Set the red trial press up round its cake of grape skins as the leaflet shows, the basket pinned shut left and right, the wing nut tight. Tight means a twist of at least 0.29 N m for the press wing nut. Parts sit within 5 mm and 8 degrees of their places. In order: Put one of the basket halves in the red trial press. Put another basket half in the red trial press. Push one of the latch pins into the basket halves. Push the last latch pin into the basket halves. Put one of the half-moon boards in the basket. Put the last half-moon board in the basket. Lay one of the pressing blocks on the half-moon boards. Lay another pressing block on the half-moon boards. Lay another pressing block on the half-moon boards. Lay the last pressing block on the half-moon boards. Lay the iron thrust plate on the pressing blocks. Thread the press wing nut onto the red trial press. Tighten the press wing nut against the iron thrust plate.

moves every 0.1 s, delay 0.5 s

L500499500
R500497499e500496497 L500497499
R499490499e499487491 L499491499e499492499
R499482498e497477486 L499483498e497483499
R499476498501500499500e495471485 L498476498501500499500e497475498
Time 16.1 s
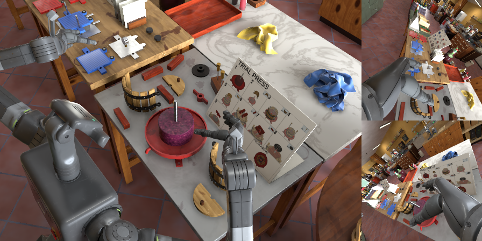C551 R519699410436531570576513564096t515488623i521606624m504606625r487607622l472604602e531752325 L408695505570547555568480430096t515512623i521394624m504394625r487393622l472396602e320695458

R499472498e495467488 L499471498e497470497
R500470499e495466491 L500470499e498468497
R500473500e495469492 L501473500e499469498
R501477500e495472492 L501477501e499471499
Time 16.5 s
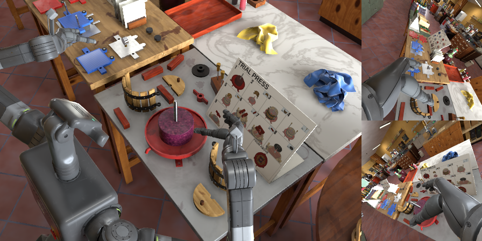C551 R518697410436531570576513564096t515488623i521606624m504606625r487607622l472604602e531750324 L408693505569547555568480430096t515512623i521394624m504394625r487393622l472396602e320694457

R501478501e495473493 L501477501e499472498
R502477500e496473494 L501476500e499472498
R502477500e496473495 L501477500e499472499
R502478500e496474495 L501477500e499472500
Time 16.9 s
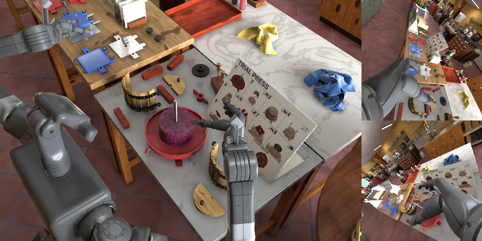C551 R518686409436531570576512564096t515488623i521606624m504606625r487607622l472604602e530738319 L407681505570546555568480430096t515512623i521394624m504394625r487393622l472396602e319683456

R501478501499500501500e496473495 L502477501e500472500
R501477501e497472495 L502476501499500501500e500471499
R502478501e497473494 L502478501e500473499
R502482501e497477493 L501482501e499477500
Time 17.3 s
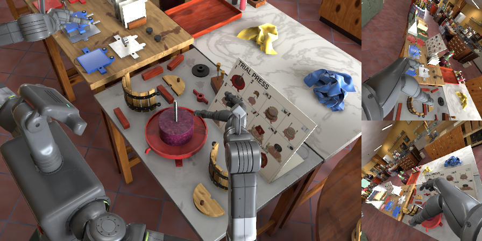C551 R518677409436531570576512564096t515488623i521606624m504606625r487607622l472604602e528727316 L408672505570546555568480430096t515512623i521394624m504394625r487393622l472396602e318671455

R502489501e496483492 L501488500e499482502
Re497491494 L501495500e499491502
Le500498501
hold
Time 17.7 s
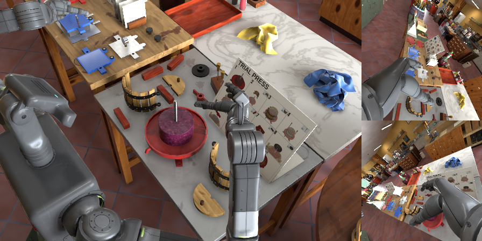C551 R518668409436531570576513564096t515488623i521606624m504606625r487607622l472604602e526716315 L408663505570547555568480430096t515512623i521394624m504394625r487393622l472396602e318660455

hold
L501498500
L501499500t500499500i500501500m500502500r500502500l500501501
L501500500495504500500t500493501i500507501m500507500r500507500l500505503
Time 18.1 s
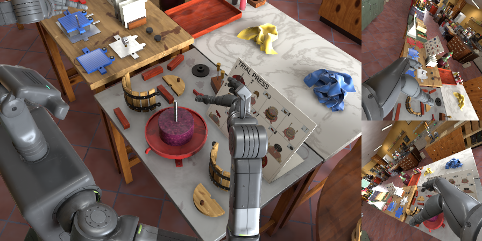C551 R518664410436531570576513564096t515488623i521606624m504606625r487607622l472604602e525709312 L408660505569547555569480430096t515512623i521394624m504394625r487393622l472396602e318653456

L502502500488508501500t500489501i500512501m500512500r500512500l500508504
L502503501484511500500t500485501i500514501m500512500r500512500l501508504
L503503501483512499500t500487500i500512500m500512500r500512500l501508504
L503504500483512498500t500488500i500511500m500512500r500512500l500508503
